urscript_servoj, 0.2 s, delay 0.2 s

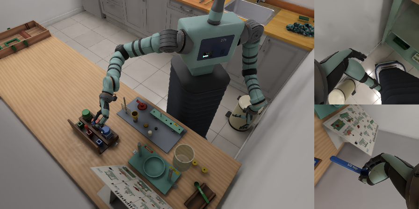R joints -42 50 42 114 44 -37 -20, 262 -678 1133, 28 -79 -54, 96 24 15, 17, tips 13 24 104, 18 54 105, 4 53 105. L joints 4 19 -22 106 65 -118 101, 307 153 878, -47 -43 -77, -70 -35 63, 81, tips 13 10 103, 18 -89 104, 3 -90 105. Torso joints 408. Base. Camera 813 -553 1896, -60 19 -78, 28 96 2
servoj([-0.7326, 0.8735, 0.7311, 1.9949, 0.7740, -0.6375, -0.3513]) # right
rq_move(202) # right
set_thumb([0.013, 0.024, 0.104]) # right
set_index([0.018, 0.054, 0.105]) # right
set_middle([0.004, 0.053, 0.105]) # right
servoj([0.0671, 0.3382, -0.3833, 1.8559, 1.1364, -2.0546, 1.7554]) # left
rq_move(0) # left
set_thumb([0.013, 0.010, 0.103]) # left
set_index([0.018, -0.089, 0.104]) # left
set_middle([0.003, -0.090, 0.105]) # left
set_torso([0.408])
set_base([0.000, 0.000, 0.0000])

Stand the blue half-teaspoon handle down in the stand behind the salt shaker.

servoj([-0.8474, 0.9380, 0.4742, 1.6923, 0.6164, 0.1668, -0.7565]) # right
rq_move(249) # right
set_thumb([0.014, 0.035, 0.101]) # right
set_index([0.018, 0.048, 0.103]) # right
set_middle([0.004, 0.050, 0.103]) # right
set_middle([0.003, -0.089, 0.105]) # left
set_base([0.000, 0.000, -0.0002])
